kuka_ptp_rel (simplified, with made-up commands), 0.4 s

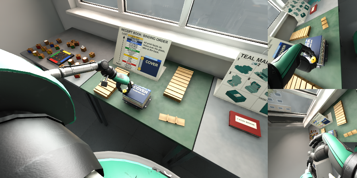R joints 59 74 -50 111 -27 49 -117, 423 -124 1338, -29 92 26, 70 38 -60, 19, tips 15 30 124, 24 64 125, 6 64 125, -10 40 66, -22 39 59. L joints 23 61 -45 79 101 -45 -65, 440 347 839, 0 1 -100, -58 81 1, 18, tips 15 -31 124, 24 -63 126, 7 -63 125, -10 -43 56, -22 -42 51. Torso joints 389. Base. Head 32 50. Camera 71 40 1442, 53 34 -78, 53 -85 -1

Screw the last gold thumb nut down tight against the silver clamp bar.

R: PTP_REL {A1 -0.06, A2 0.10, A3 0.04, A4 0.05, A5 0.10, A6 0.01, A7 -0.09}
R: GRIP(19.0)
L: PTP_REL {A1 16.94, A2 -14.44, A3 -4.66, A4 -24.43, A5 -4.24, A6 -34.07, A7 -41.88}
L: GRIP(2.9)
L: SET_thumb({thumb_x -1.1, thumb_y 3.6, thumb_z 1.3})
L: SET_index({index_x 0.6, index_y -1.5, index_z 0.9})
L: SET_middle({middle_x -0.6, middle_y -2.0, middle_z 1.2})
